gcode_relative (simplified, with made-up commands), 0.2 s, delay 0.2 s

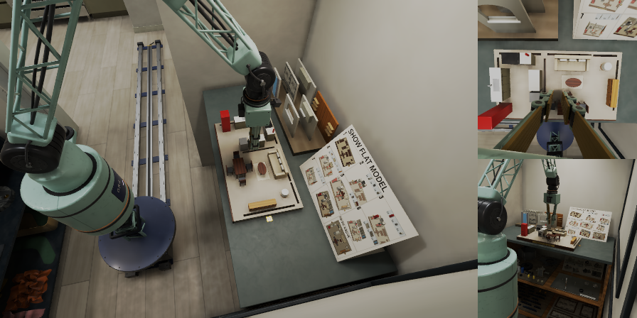R 750 -66 171, 0 -1 -100, -20 -98 1, 23. Base. Camera 540 -605 949, 14 52 -84, 96 -28 -1

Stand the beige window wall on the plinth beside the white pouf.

G91 G1 X25.7 Y38.6 Z4.4 A-0.1 B-0.3 C-9.8 S23.5
